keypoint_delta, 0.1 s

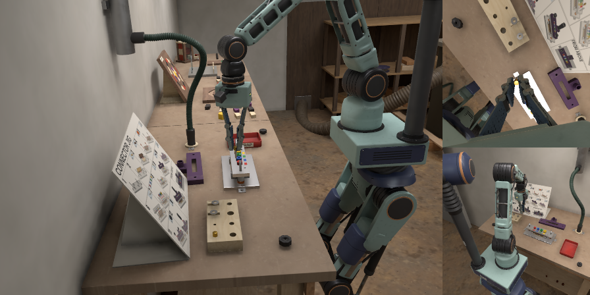R 19 456 1067, -1 100 -1, -98 0 22, 11. Base. Camera 1503, -2 40 92, 100 5 0

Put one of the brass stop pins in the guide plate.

R515504546496500504505500502
